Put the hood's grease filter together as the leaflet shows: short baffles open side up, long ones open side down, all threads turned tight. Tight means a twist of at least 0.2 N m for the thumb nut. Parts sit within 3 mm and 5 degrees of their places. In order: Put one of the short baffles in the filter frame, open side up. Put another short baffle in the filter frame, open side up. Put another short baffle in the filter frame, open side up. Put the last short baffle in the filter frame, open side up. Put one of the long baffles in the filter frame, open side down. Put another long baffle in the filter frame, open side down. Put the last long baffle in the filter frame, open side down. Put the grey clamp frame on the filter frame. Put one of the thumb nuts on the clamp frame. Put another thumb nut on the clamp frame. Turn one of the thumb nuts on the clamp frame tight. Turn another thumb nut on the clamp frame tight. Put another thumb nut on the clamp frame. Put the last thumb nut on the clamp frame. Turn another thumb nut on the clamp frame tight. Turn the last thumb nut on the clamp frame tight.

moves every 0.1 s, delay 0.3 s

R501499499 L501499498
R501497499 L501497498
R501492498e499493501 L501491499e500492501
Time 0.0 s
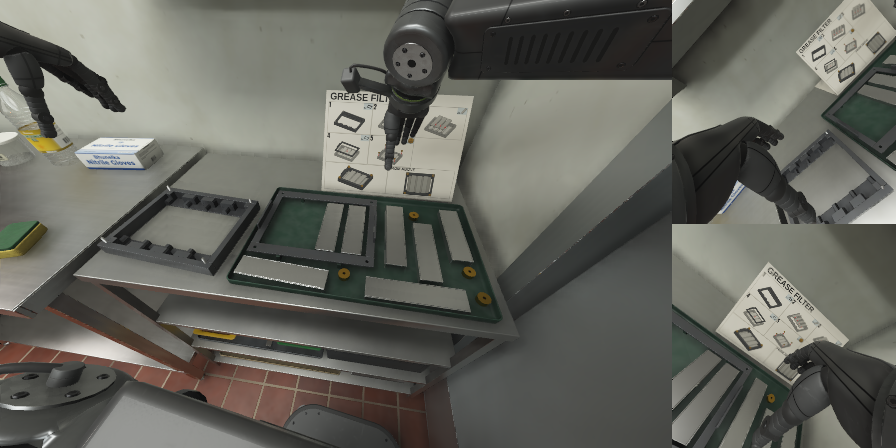C545 R526552349500600500525500597080t513490603i518589604m503590605r489590602l476588586e576502273 L409532337500600500475500403081t513510603i518411604m503410605r489410602l476412586e387511246 E514545

R501484498e499484501 L501483499e500484501
R501474498e499476500 L501474499e500476501
R501467498e499472500 L501467498e501471502
R501466498e499471500 L501466498e501470502
R501467499e499471501 L501467498e501470502
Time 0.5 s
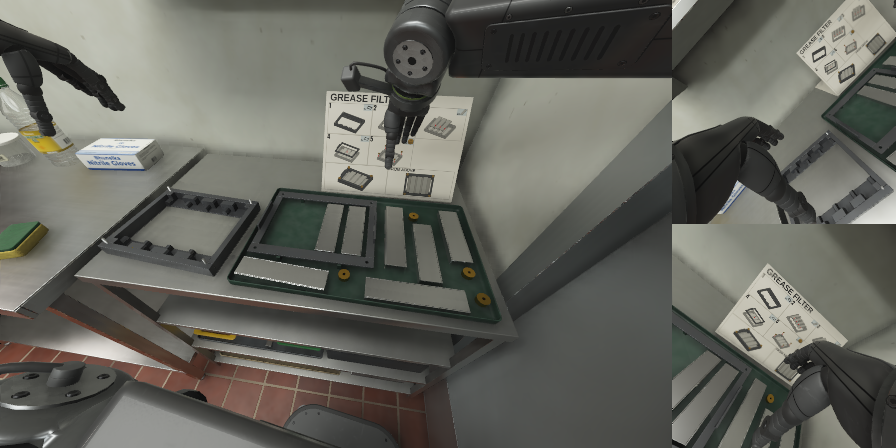C545 R526551349500600500525500597080t513490603i518589604m503590605r489590602l476588586e576502273 L409531337500600500475500403081t513510603i518411604m503410605r489410602l476412586e387511246 E514545

R501470499e499472501 L501469499e500471501
R500471499e499472501 L501471499e500472501
R500471499e499472501 L501471498e500472501
R501471498e500472501 L501471498e500472501
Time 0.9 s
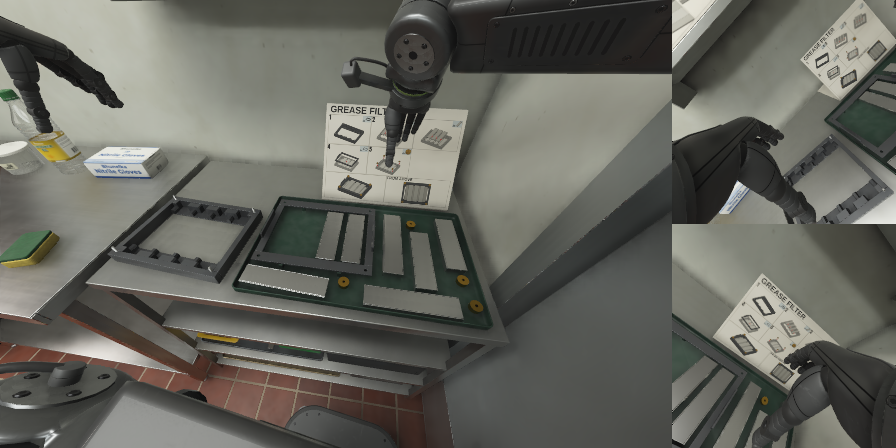C545 R526550349500600500525500597080t513490603i518589604m503590605r489590602l476588586e576502273 L409530337500600500475500403081t513510603i518411604m503410605r489410602l476412586e387511246 E514545

R501471498e500472501 L501471498e500472501
R501472498e500472501 L501471498e500472501
R501476499e500473502 L501475498e499473500
R501483499e500478502 L501482499e498478500
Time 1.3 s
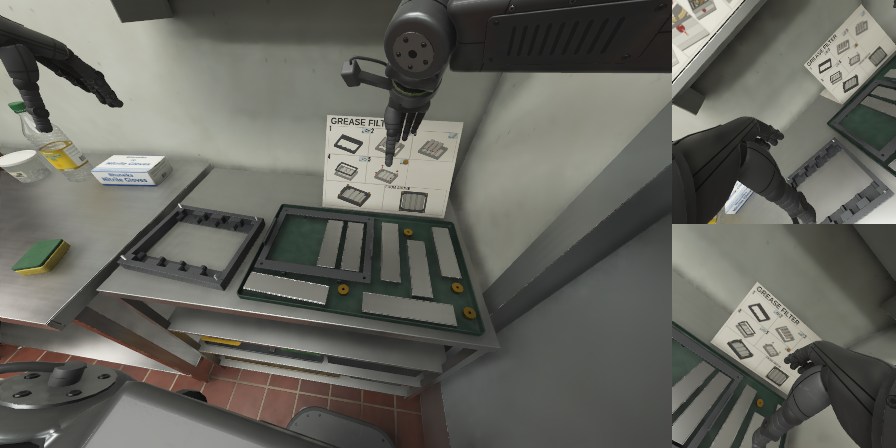C545 R526550349500600500525500597080t513490603i518589604m503590605r489590602l476588586e576502273 L409530337500600500475500403081t513510603i518411604m503410605r489410602l476412586e387511246 E514545

hold
hold
hold
hold
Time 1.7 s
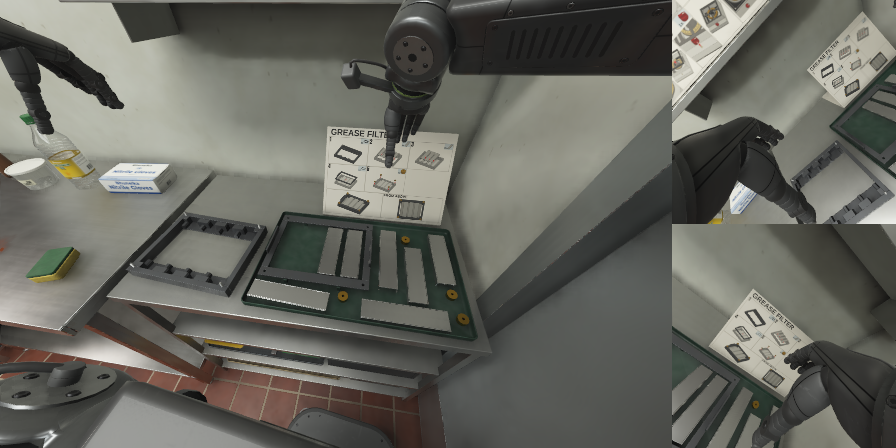C545 R526551349500600500525500597080t513490603i518589604m503590605r489590602l476588586e576502273 L409531337500600500475500403081t513510603i518411604m503410605r489410602l476412586e387511246 E514545

hold
Lr500501500
Li501500500m501500500r500517501l501507503
Li502500500r501544490l503531505
L501499498m502500500r502554465l506551489
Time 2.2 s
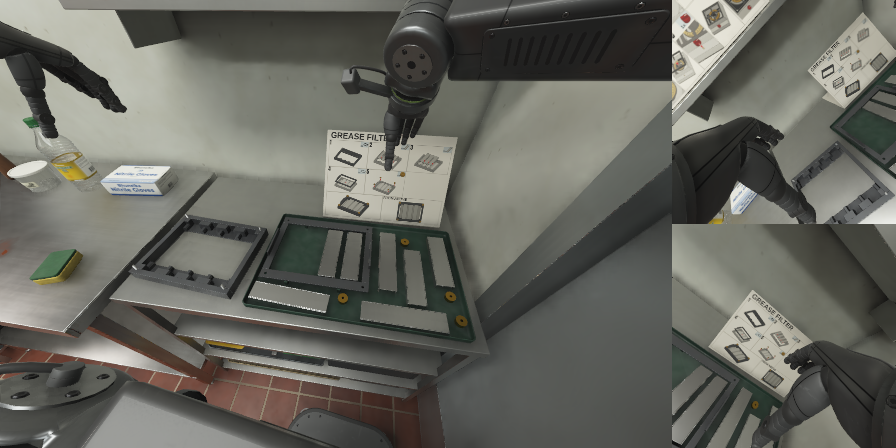C545 R526552349500600500525500597080t513490603i518589604m503590605r489590602l476588586e576502273 L409532337500600500475500403081t513510603i518411604m503410605r489410602l476412586e386511246 E514545

Lr502539456l505547465
Ll504525460
Ll501505474
hold
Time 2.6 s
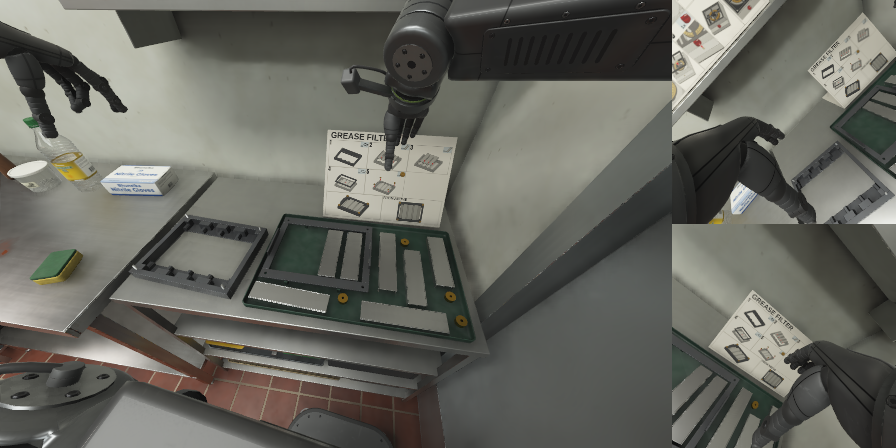C545 R526552349500600500525500597080t513490603i518589604m503590605r489590602l476588586e576502274 L409532337500600500475500403081t513510603i519411604m504410605r490452593l478443591e386511246 E514545

Lr500499496l500499497
Rr500499500
Ri501500500m501500500r500483501l501493503
Ri502500500r501456489l503469505
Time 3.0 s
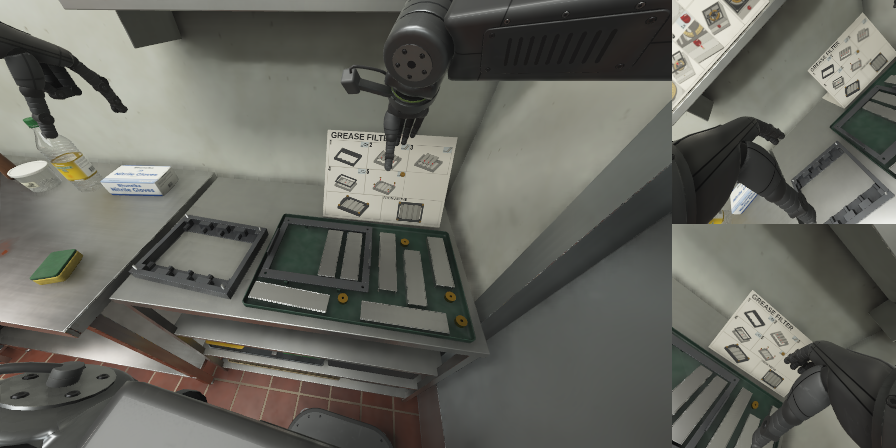C545 R526552349500600500525500597080t513490603i518589604m503590605r489590602l476588586e576502274 L409532337500600500475500403081t513511603i520411604m505410605r492468559l482468551e386511246 E514545

R501499498m502500500r502446464l506449489
Rr502463455l505453465
Rr501486465l504475460
Rl501495474
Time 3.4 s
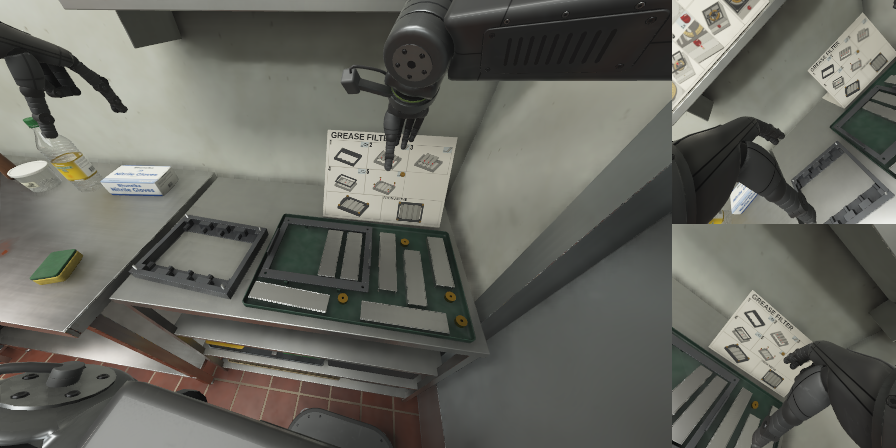C545 R526552349500600500525500597080t513490603i519589604m504590605r490559599l478569591e576502274 L409532337500600500475500403081t513511603i520411604m505410605r492467556l482467550e386511246 E514545

Rr500500496l500500493
Rr500500498l501500498 E498501
Rl500500499 E483506
Rl500501498 E461514
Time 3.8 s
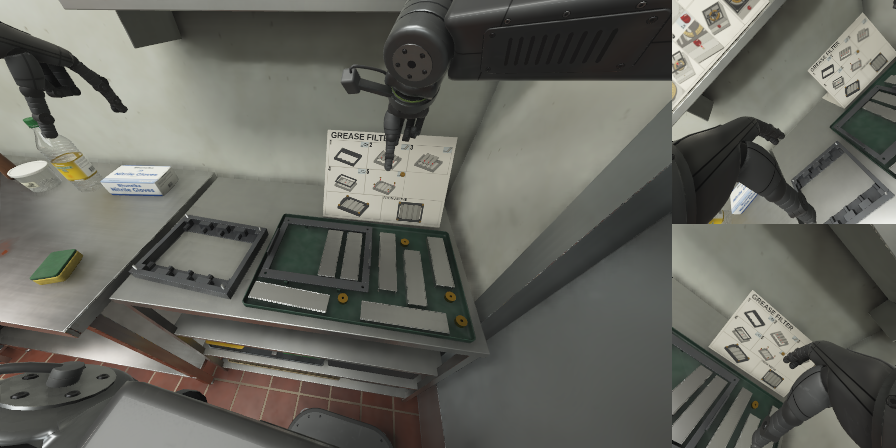C545 R526552349500600500525500597080t513489603i520589604m505590605r491534558l482532553e576502273 L409532337500600500475500403081t513511603i520411604m505410605r492467556l482467550e386511246 E514545

E443521
E446520
hold
hold
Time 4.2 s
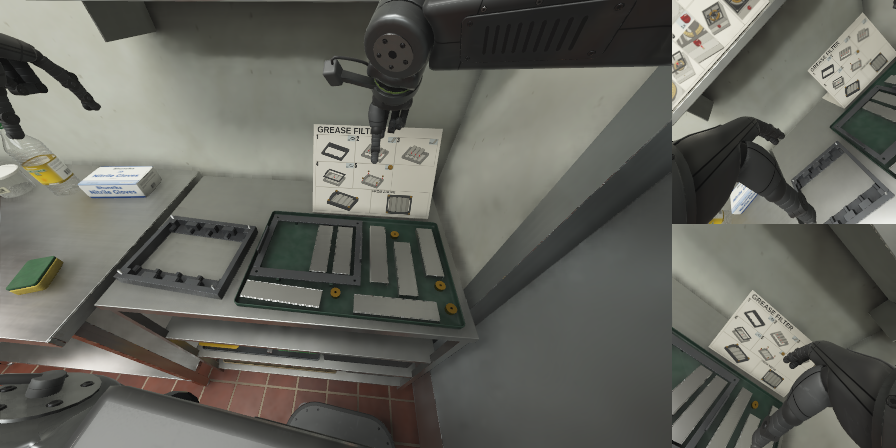C547 R516551351500600500516500599080t513489603i520589604m505590605r491534556l482533551e572502280 L400531329500600500484500401081t513511603i520411604m505410605r492467556l482467550e386511236 E509547

hold
hold
hold
hold
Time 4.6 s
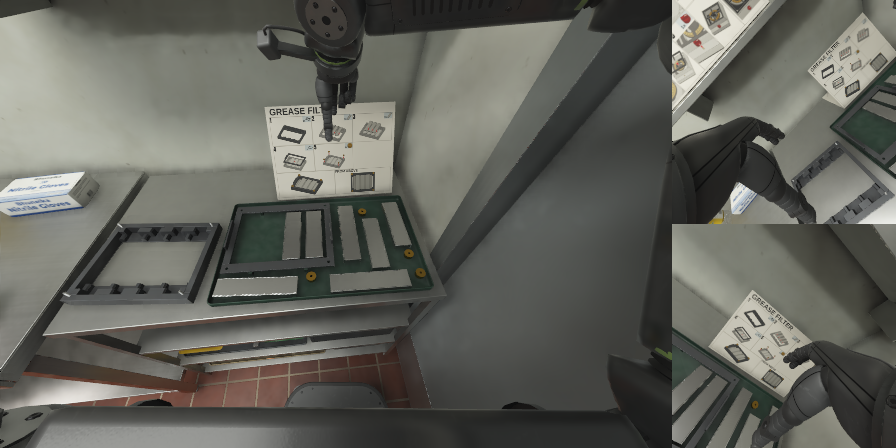C550 R497550352500600500501500600080t513489603i520589604m505590605r491534556l482533550e564501291 L386530313500600500499500400081t513511603i520411604m505410605r492467556l482467550e386510219 E500550

hold
R499505499500496499500t500505501i500492501m500495500
R495512499499490498500t500510501i500487501m500489500
R490525499498481496500t500511501i500486501m500488500
R485536499497473495500t500511500i500496500m500489500
R481544498497467494500t500505500i500496500m500495500
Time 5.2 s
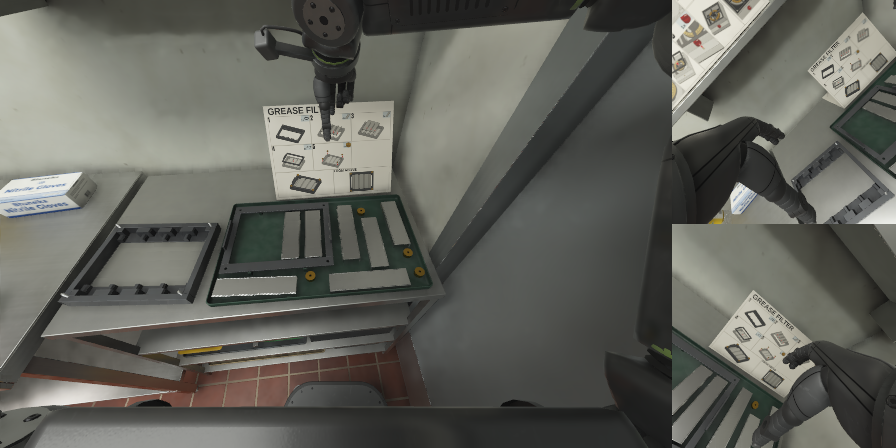C550 R496551352501600500499500600080t513492604i520584605m505587605r491534556l482533550e564501292 L386530313500600500499500400081t513511603i520411604m505410605r492467556l482467550e386510219 E500550

R479548498497463493500t500501500i501500500m500499500e496530522
R478551498498462493500t500507500i500495500m500497500r500500499l500500499e494532522
R478552498499461494500t500502500i500499500m500498500l500500499e492533521 L501499498
R478553497501462495500t500508500i500497500m500496500
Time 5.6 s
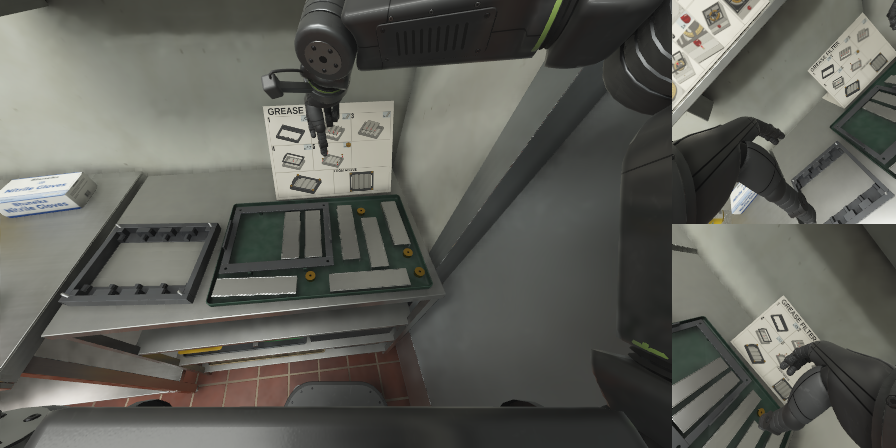C550 R492562352507600498471504596059t513503604i520575606m505575605r491534556l482533550e564507297 L386530313500600500500500400081t513511603i520411604m505410605r492467556l482467550e386510219 E500550

R478554497503462497500t500499500i500501500m500499500l500500501
R479553497504463498500r500500501l500500501
R479552497504464499500m500501500
R479553497506464499500
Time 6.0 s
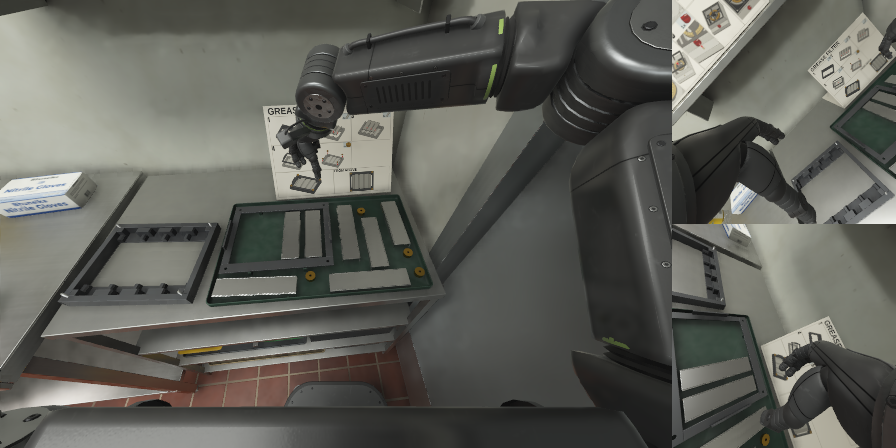C550 R485578352515599501435509576052t513508605i520572606m505573605r491534555l482533549e562516303 L386530313500600500500500400081t513511603i520411604m505410605r492467556l482467550e386510219 E500550

R478556496508464500500e489545514
R477560496511464502500e489547512
R476562496512464503500e487551510
R477562496513466504500e489553507
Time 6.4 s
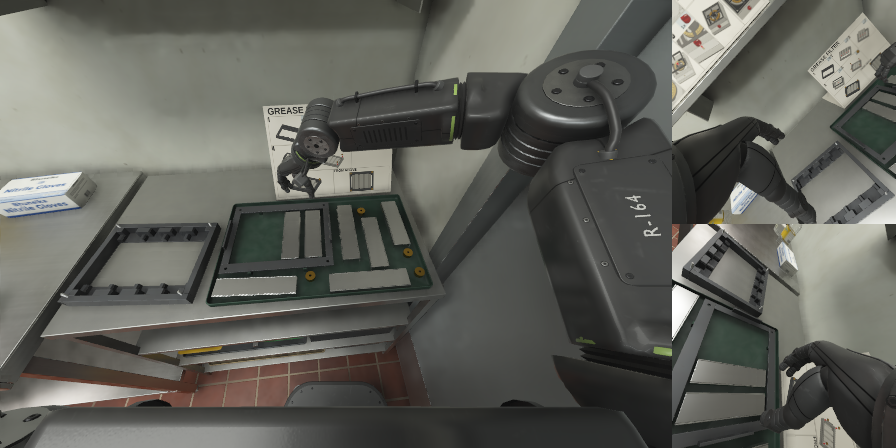C550 R478595352514598511411508545054t513506605i520573606m505573605r491534556l482533550e560529309 L386530313500600500500500400081t513511603i520411604m505410605r492467556l482467550e386510219 E500550

R480560496512469504500e488553505
R486553497510477503500e489548502
R491545498507485502500e490539500
R496533498
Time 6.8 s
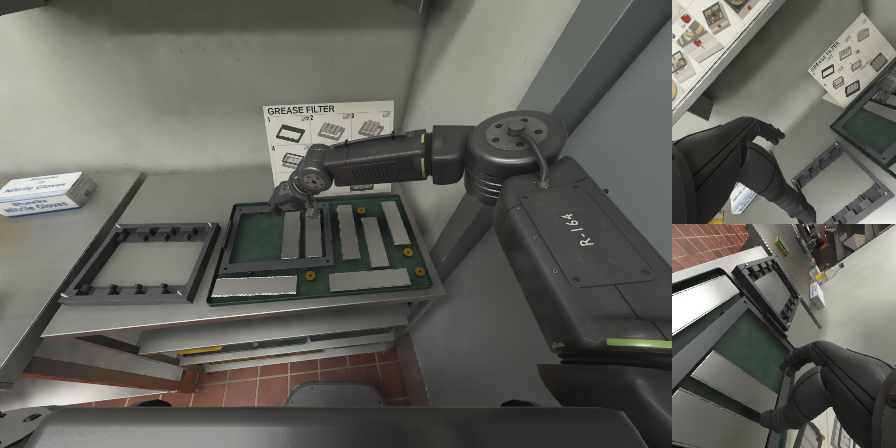C550 R470614352505596527400502509055t513506605i520573606m505573605r491534556l482533550e556544312 L386530313500600500500500400081t513511603i520411604m505410605r492467556l482467550e386509219 E500550

R499523498
R500512498
hold
hold
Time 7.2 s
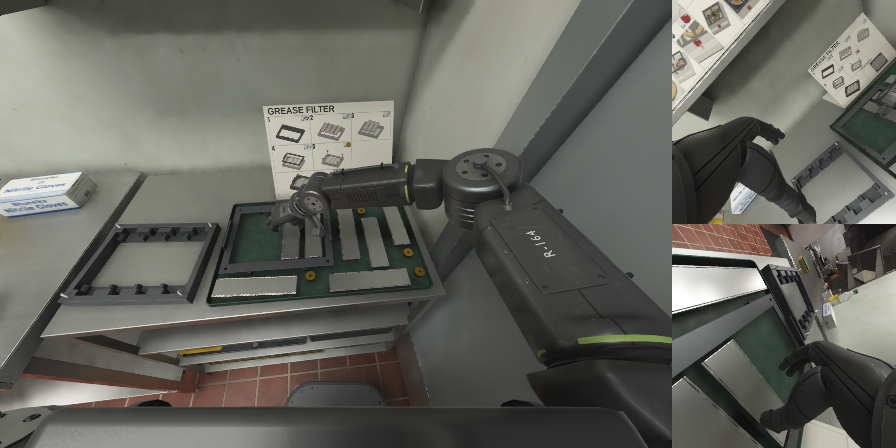C550 R466628352498594534400500493055t513506605i520573606m505573605r491534556l482533550e554557313 L386530313500600500500500400081t513511603i520411604m505410605r492467556l482467550e386510219 E500550

R501500499
hold
hold
hold
hold
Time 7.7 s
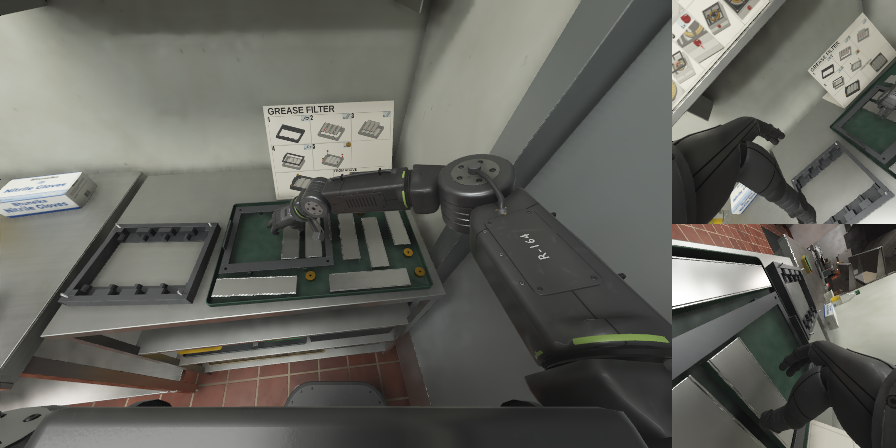C550 R466630352497594534400500492055t513506605i520573606m505573605r491534556l482533550e553559312 L386530313500600500499500400081t513511603i520411604m505410605r492467556l482467550e386510219 E500550

R502498498
hold
R502498498
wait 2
R501500499
R501501499500499500500
hold
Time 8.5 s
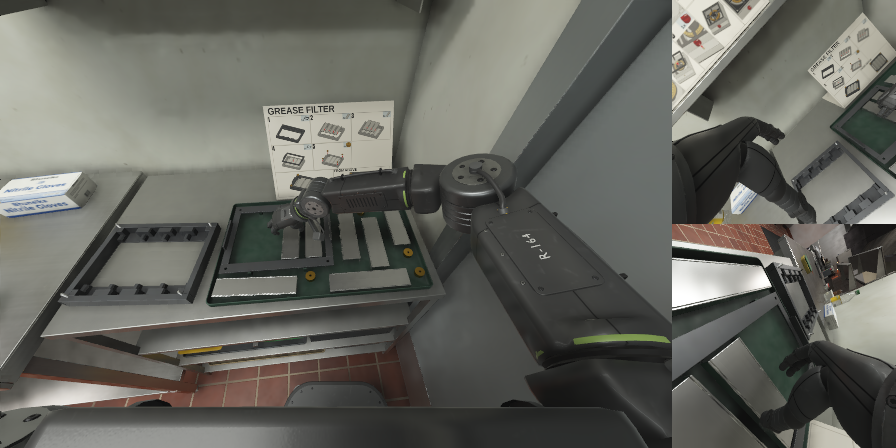C550 R466630351497594534400500492055t513506605i520573606m505573605r491534556l482533550e553559312 L386530313500600500499500400081t513511603i520411604m505410605r492467556l482467550e386510219 E500550

R502502499
hold
hold
hold
hold
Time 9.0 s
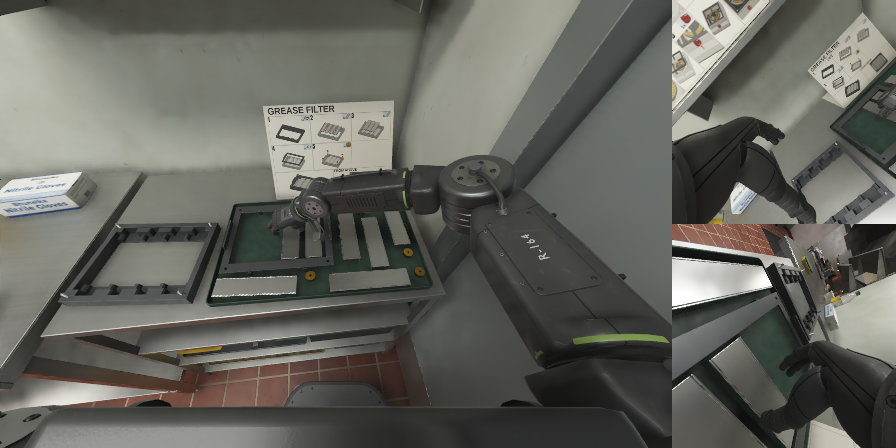C550 R466630352497594534400500491055t513506605i520573606m505573605r491534556l482533550e553560312 L386530313500600500499500400081t513511603i520411604m505410605r492467556l482467550e386510219 E500550

R500503499
R500507499500501500500
R500510499
R500510499
R500511499
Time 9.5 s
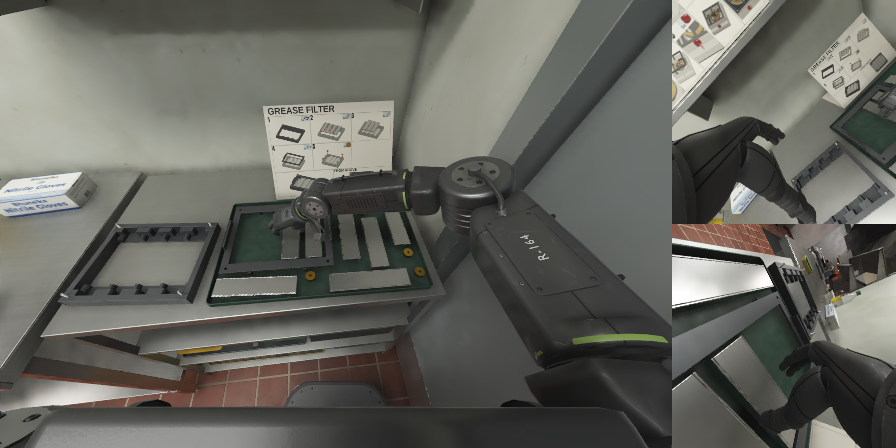C550 R466631352497594534400500491055t513506605i520573606m505573605r491534556l482533550e553560312 L386530313500600500500500400081t513511603i520411604m505410605r492467556l482467550e386510219 E500550

R501512499
R501513499
R501511499
R501507499
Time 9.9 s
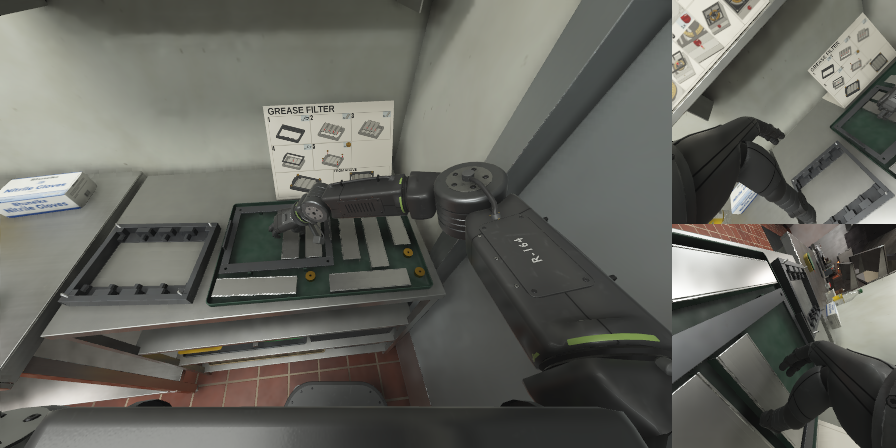C550 R466635352498594534400500492055t513506605i520573606m505573605r491534556l482533550e552562312 L386530313500600500500500400081t513511603i520411604m505410605r492467556l482467550e386510219 E500550

hold
hold
Rt500503500i500498500m500497500
Rt500505500i500496500m500495500
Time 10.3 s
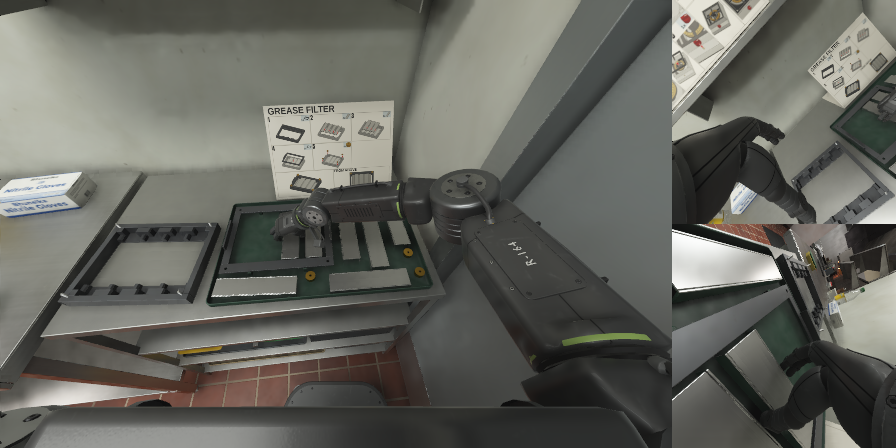C550 R466638352498594534400500492055t513506605i520573606m505573605r491534556l482533550e551565312 L386530313500600500500500400081t513511603i520411604m505410605r492467556l482467550e386510219 E500550

Rm500495500
Rt500505500i500496500m500495500
Rt500499500i500496500m500499500
Ri500496500
Rt500505500i500499500m500497500r500500499l501500499
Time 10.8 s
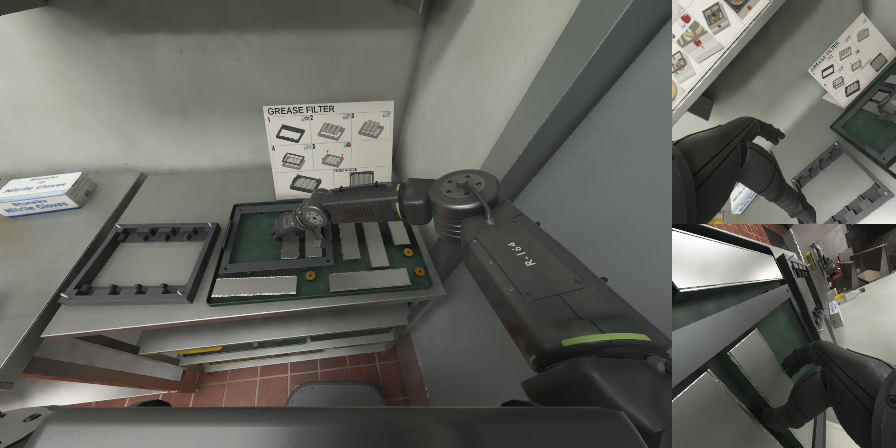C550 R466639352498594534400500492049t513508605i520571606m505570605r491534556l482533550e551566312 L386530313500600500500500400081t513511603i520411604m505410605r492467556l482467550e386510219 E500550

Rt501516498i499496499m500493498r500500498l501500498
Rt502525496i499492499m500490498r500500497
Rt501524496i499490499m500489497l501500498
Rt501524495i499488498m500487497r500500498l501500498
Rr500500498
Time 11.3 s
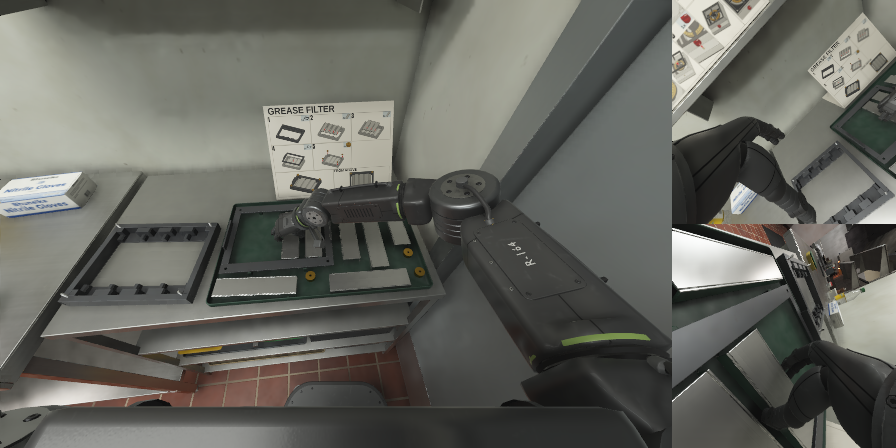C550 R466639352498594534400500492046t513510604i520568605m505568605r492534554l482533549e551566312 L386530313500600500499500400081t513511603i520411604m505410605r492467556l482467550e386510219 E500550

Rr500500498l500500498
R501494498m499487497r500500498l500500498
R501487498
R501474498r500500498l500500498e502481503
R501464499
R501453499
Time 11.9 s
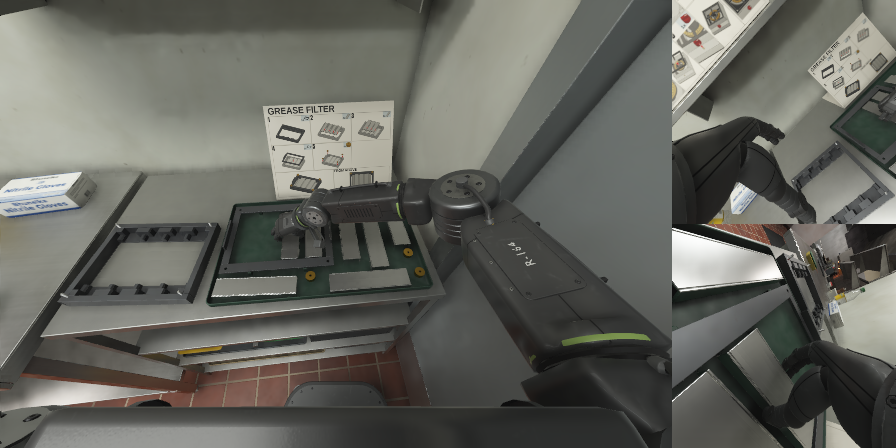C550 R466638352498594534400500492044t513511604i520568605m506568605r492533551l482533546e551565312 L386530313500600500499500400081t513511603i520411604m505410605r492467556l482467550e386510219 E500550

R501449499r500501498l500501499
R501452498
R501461498
R501474498
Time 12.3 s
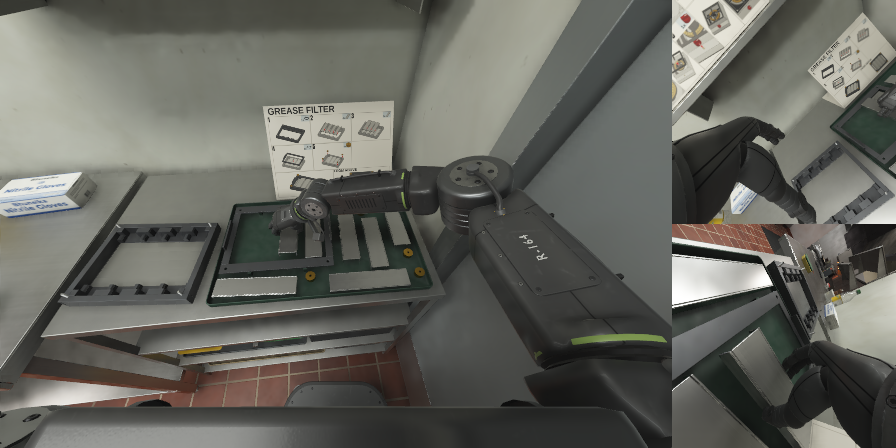C550 R466629352498594534400500492044t513511604i519568605m505568605r492533549l482533544e553559312 L386530313500600500500500400081t513511603i520411604m505410605r492467556l482467550e386510219 E500550

hold
hold
hold
hold
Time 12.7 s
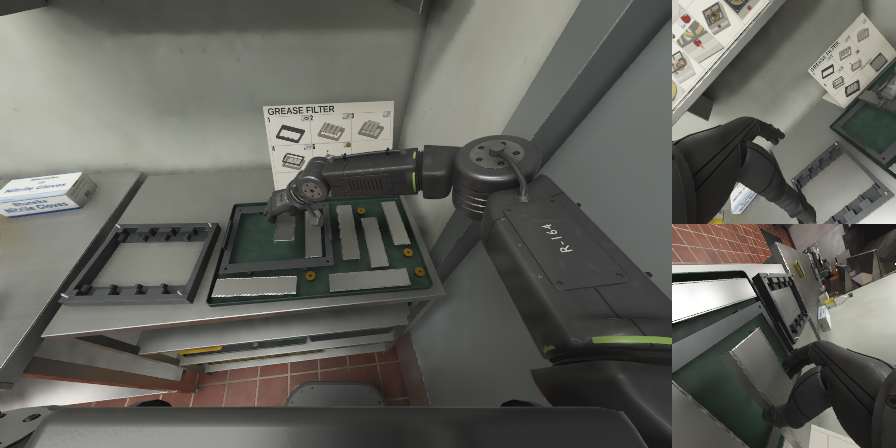C550 R466616352498594534400500492044t513511604i519568605m505568605r492534548l482534544e555552313 L386530313500600500499500400081t513511603i520411604m505410605r492467556l482467550e386510219 E500550

hold
B500506503
B499516507
B499527512
B498537517
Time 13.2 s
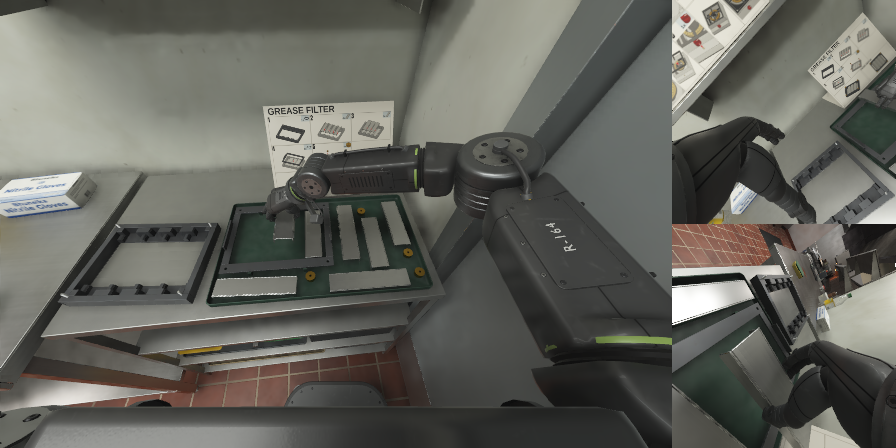C550 R466615351498594534400500492044t513511604i519568605m505568605r492534548l482534544e556551313 L386530313500600500499500400081t513511603i520411604m505410605r492467556l482467550e386510219 E500550

B498546521
B497553523
B497556525
B496557526
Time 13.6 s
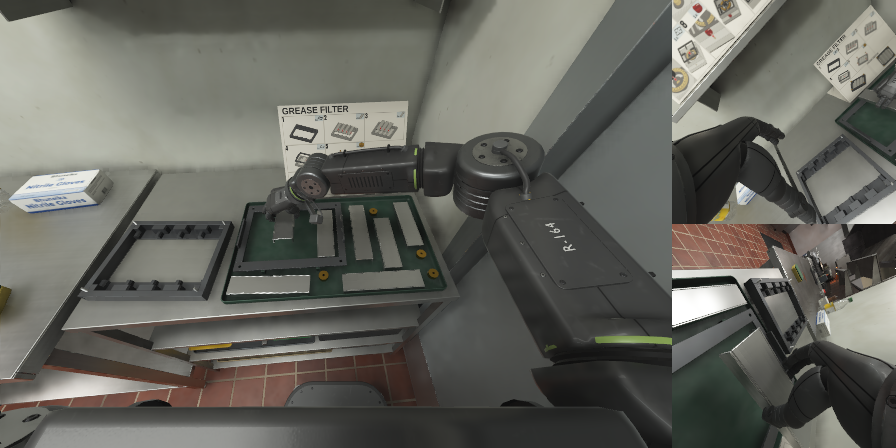C551 R465615351497594534400500492044t513511604i519568605m505568605r492534548l482534544e554551313 L386530313500600500500500400081t513511603i520411604m505410605r492467556l482467550e385510218 E500550

B496555525
B497551523
Rt500524495i500489499r500501499l500501499 B498545520
B498537516
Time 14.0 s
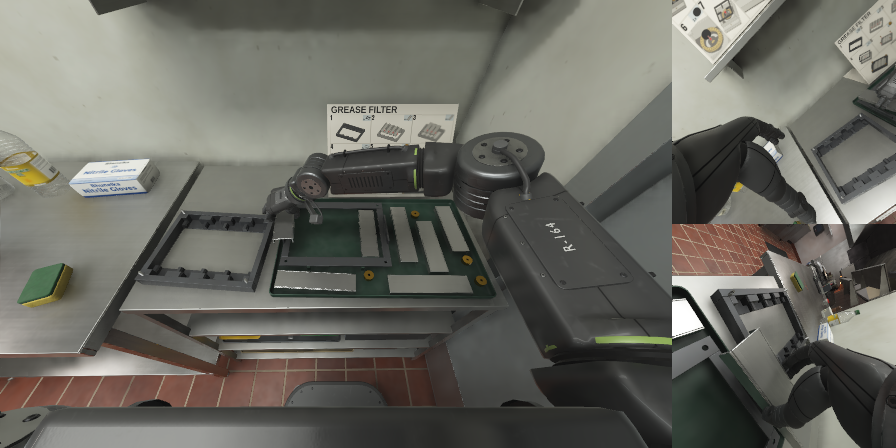C551 R466615351498594534400500492044t513511604i519568605m505568605r492534548l482534544e556551312 L386530313500600500500500400081t513511603i520411604m505410605r492467556l482467550e387510218 E500550

B499527512
B499515507
Rr499501500
hold
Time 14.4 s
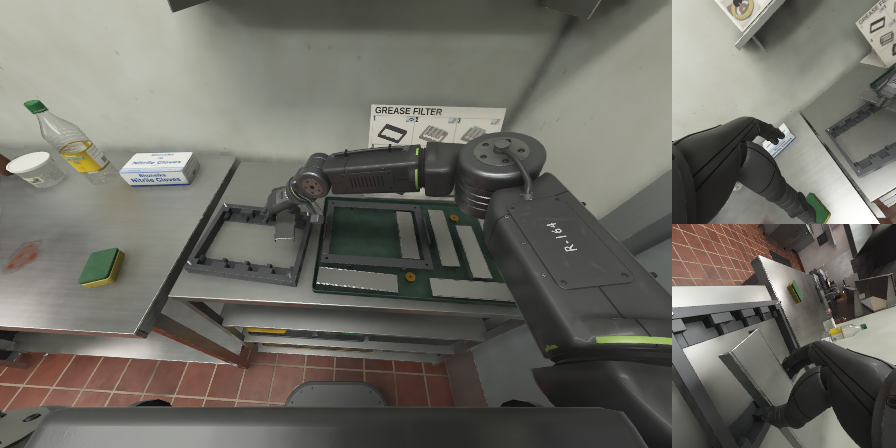C550 R467615352498594534400500492044t512511604i520568605m505568605r492535547l482535543e557551313 L387530313500600500499500400081t513511603i520411604m505410605r492467556l482467550e388509219 E500550

hold
hold
hold
hold
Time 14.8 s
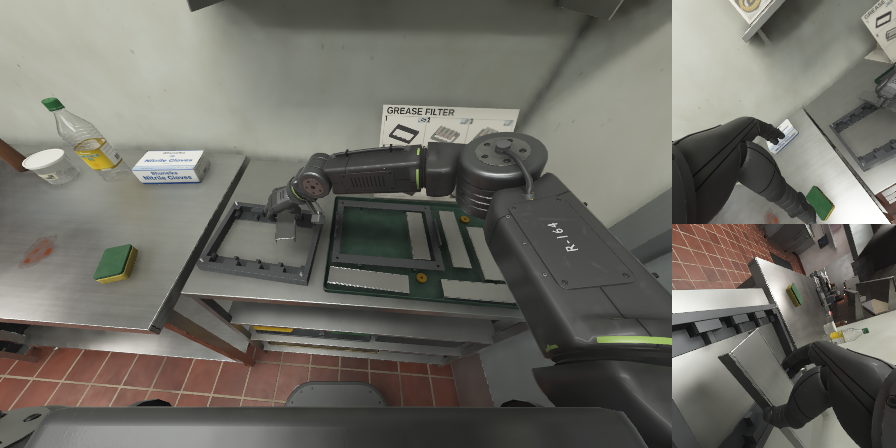C550 R467615352498594534400500492044t512511604i520568605m505568605r491536547l482535543e557551313 L387530313500600500499500400081t513511603i520411604m505410605r492467556l482467550e387509219 E500550

R501499499
hold
hold
hold
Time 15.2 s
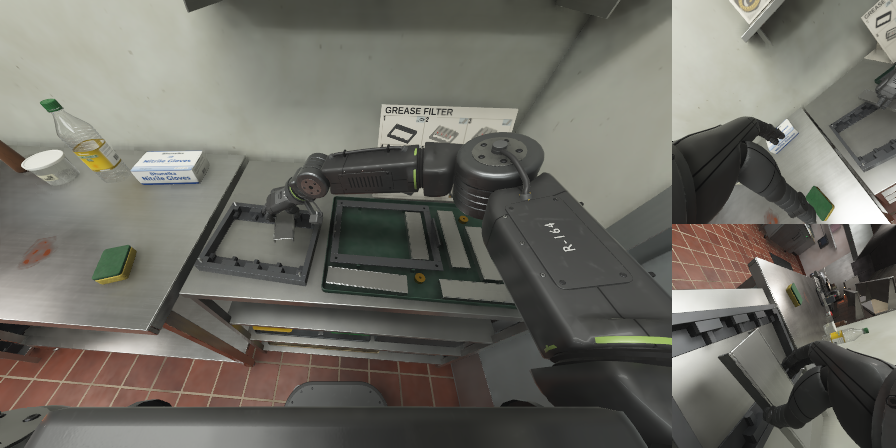C551 R466615351498594534400500492044t512511604i520568605m505568605r491536547l482535543e555551313 L386530313500600500500500400081t513511603i520411604m505410605r492467556l482467550e386510219 E500550

hold
hold
R504496499498500504500 L506502500502504499500t500495501i500508501m500505500
R509492499496499509500 L514505503505509498500t500490501i500513501m500511500
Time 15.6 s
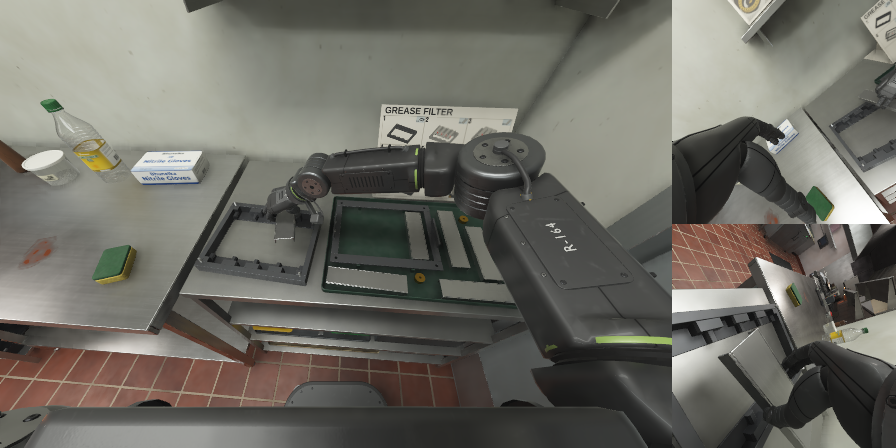C550 R466615352497594534400500492044t512511604i520568605m505568605r491536547l481535543e555551313 L386530313500600500500500400081t513511603i520411604m505410605r492467556l482467550e386510219 E500550

R515486499492499516500 L525510507510517497500i500509501m500512500
R520482499489499522500t502524495 L534515511514523496500t500494500i500505500m500505500
R523479499486499527500 L541519514517529494500t500495500i500502500m500505500
R526477499485498530500 L545521516519532493500t500494501i500503500e475549514
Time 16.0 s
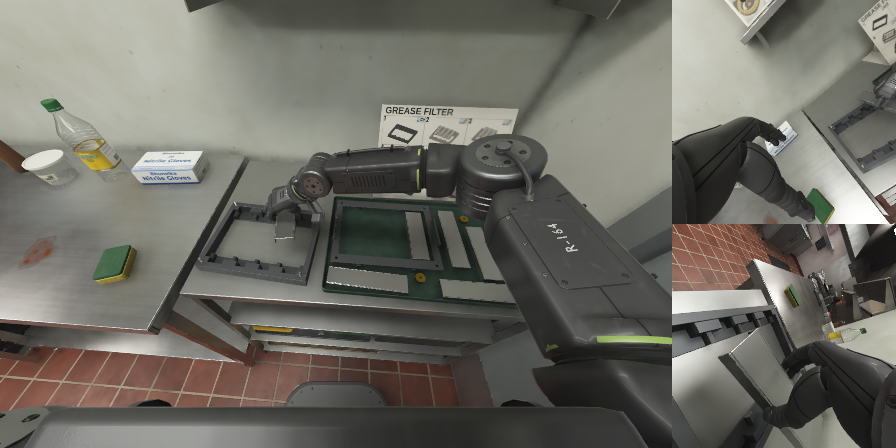C550 R467615352496594533400499492044t512511604i520568605m505568605r491536547l481535543e558552313 L387531313501600501498501400081t513508604i520416605m505413605r492467556l482467550e386511219 E500550

R528476500485499532500 L548523517520535493500t500497500i500501500m500502500
R530475500485500534500 L550524518521536493500t500493500i500503500m500502500
R532473499485503536500 L551524518521535492500t500501500i501500500m500501500
R532473499485506537500e527552468 L551525519520534491500m500501500
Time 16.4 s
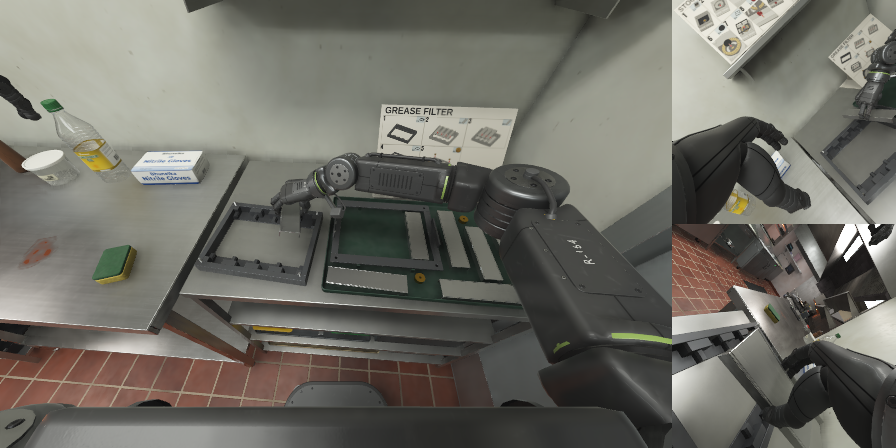C550 R472609351470593520405471493044t513511604i520568605m505568605r491536547l481535543e571564310 L398536318509598516470518406062t513498605i520424605m505423605r492467556l482467550e378524220 E500550

R532473498486509536500 L553526521517531487500t500503500i500499500m500499500
R531474498487510534500 L557529523514529484500
R530475497488511532500e511549463 L561531526510527480500
R529475496489513531500e504553459 L564533528507525477500
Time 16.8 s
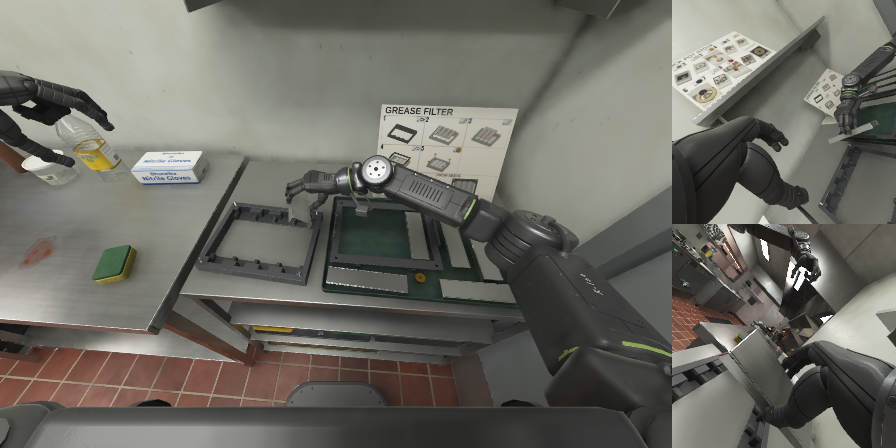C551 R479600350438578507422438502044t513511604i520568605m505568605r491536547l481535543e581581301 L414544324526592531441540430058t513496605i520425606m505425605r492467556l482467550e372538228 E500550

R530474496489516531500e500554454 L566534529505524475500
R531472495489519530500e495553450 L568536530504521474500e519564567
R532471494489521529500 L571537530503515472500e530580563
R530472494490522527500 L573539530501507469500e544597554
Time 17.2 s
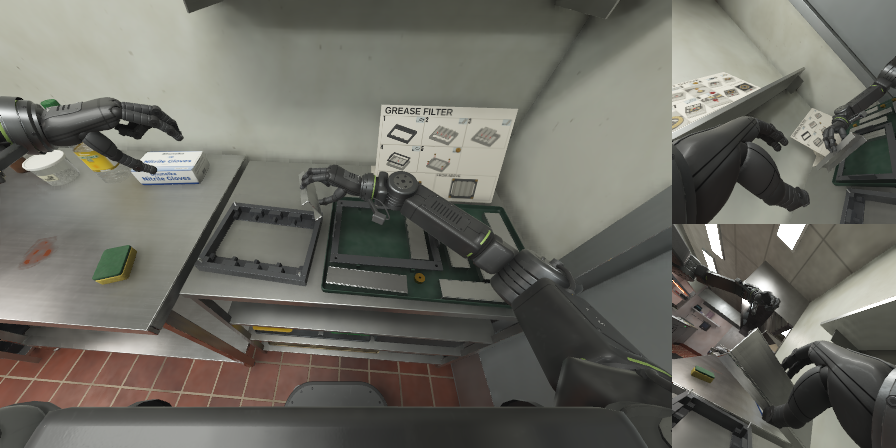C550 R487591350416553507449416519044t513511604i520568605m505568605r491536547l481535543e586595290 L433553332552580530433560456060t513497605i520425605m505424605r492467556l482467550e371550243 E500550

R524476494492518522500e485534462 L573539529498498467500e558607539
R518482495494513517500 L570539528495491466500e571608525
L567537527494488466500e580599513
R506495498498504506500 L563535526493487468500e585585505
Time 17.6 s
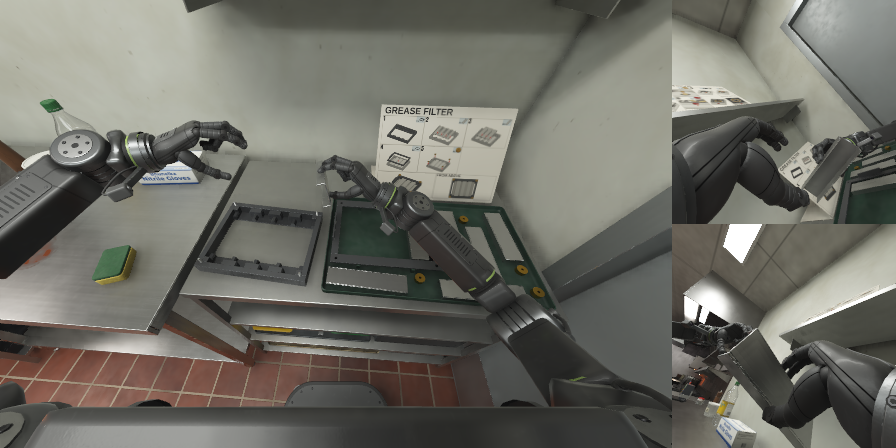C551 R496582349406527521482409536044t513511604i520568605m505568605r491536547l481535543e585610275 L455564342578560519446579471060t513497605i520425605m505424605r492467556l482467550e378572263 E500550

L553529521494489474500e580566500
L541522515495491481500e569548497
L525513509497494488500
hold
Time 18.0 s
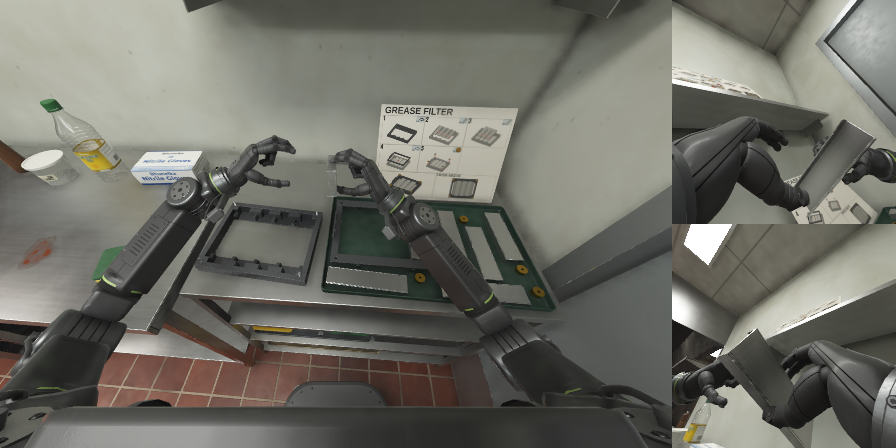C551 R501577348406515531499409542044t513511604i520568605m505568605r491536547l481535543e582616269 L477575351592530524481591463060t513497605i520425605m505424605r492467556l482467550e401604270 E500550

R499499498
hold
hold
hold
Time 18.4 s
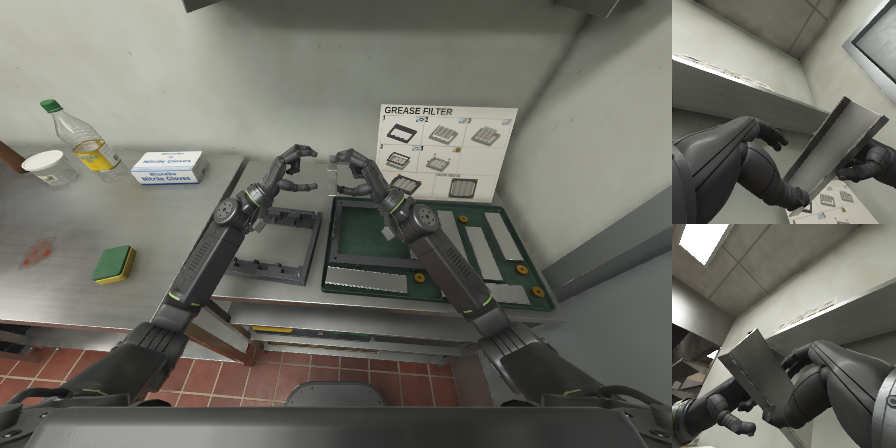C551 R501577348406514532501409543044t513511604i520568605m505568605r491536547l481535543e581616268 L487580355594515530499591458060t513497605i520425605m505424605r492467556l482467550e418616269 E500550

hold
hold
L500499498
L500498497
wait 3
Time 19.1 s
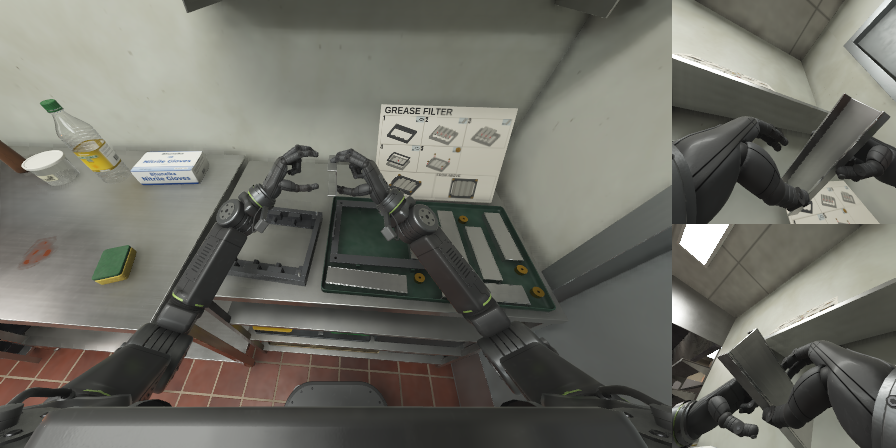C551 R501577348406514532500409543044t513511604i520568605m505568605r491536547l481535543e581616268 L487580356594514531500591458060t513497605i520425605m505424605r492467556l482467550e419616269 E500550

hold
L506500499
Rt503524495i498488499 L512501499500500501500
L519501499
L522501499500499501500
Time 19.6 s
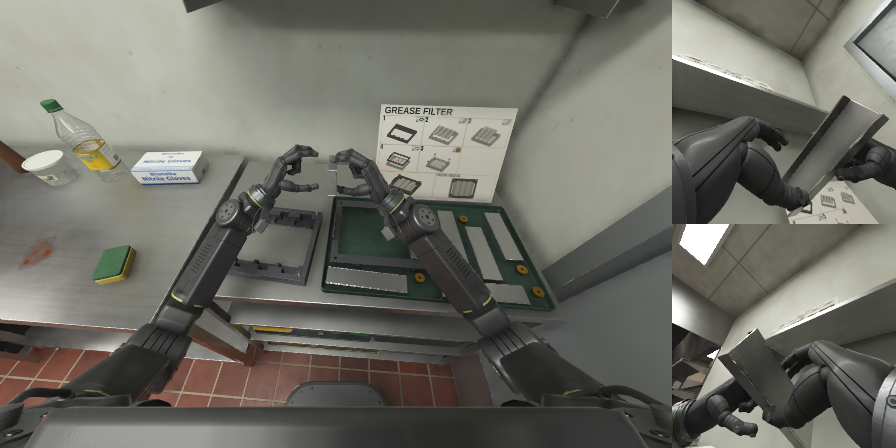C551 R501577348406514532500409543044t513511604i520568605m505568605r491536547l481535543e581616268 L487580355594514531500591458060t513497605i520425605m505424605r492467556l482467550e418616268 E500550

L520501498
L515500498t500498500i500502500m500503500
L510500498t500496500i500504500m500505500
Rt500524495 L505499499t500496500i500504500m500505500
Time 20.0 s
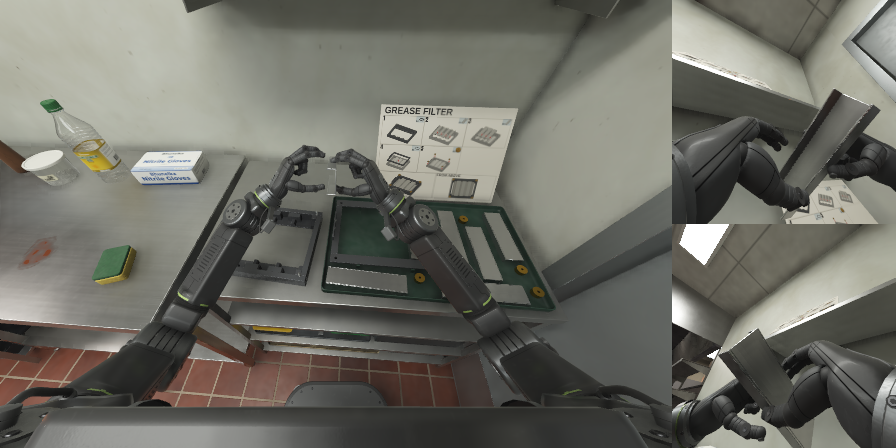C551 R501577348406514532500409543044t514511605i519568606m505567605r491536547l481535543e581616268 L492580355594515531499591458060t513497605i520425605m505424605r492467556l482467550e421617269 E500550

Lt500496500i500504500m500505500
L500499499t500496500i500504500m500505500
Lt500496500i500504500m500505500
Lt500496500i500505500m500505500
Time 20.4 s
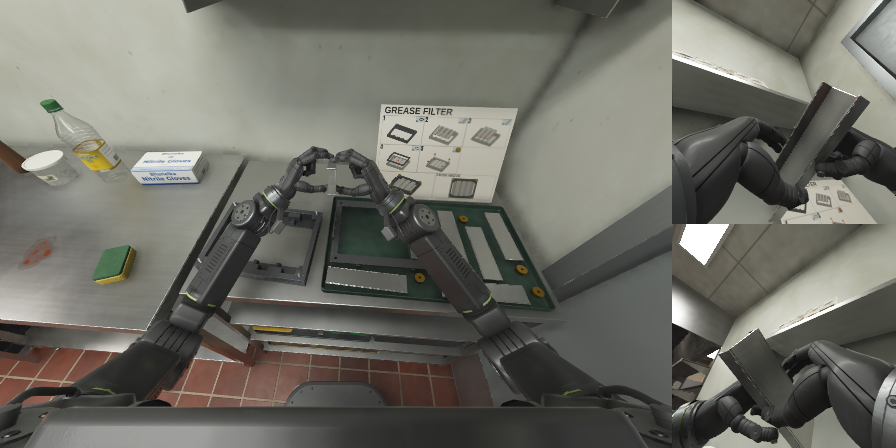C551 R501577348406514532500409542044t514511605i519568606m505567605r491536547l481535543e581616268 L496581355594515531499591458054t513494605i520428605m505428605r492467556l482467550e423617270 E500550

Lt500497500i500501500m500502500
Lt500488499i500505500m500505499r500499498l500500499
Lt501479497i499509499m500509498r500500497l501500498
Lt501477496i499511499m500511497
Rt499524495i500489498 Lt502476495i499513498m500513496r500500498l501500498
Rt499518497i500492499m500491498 Lr500500498l500500498
Rt500506500i500497500m500497500 Lm499513497r500500498
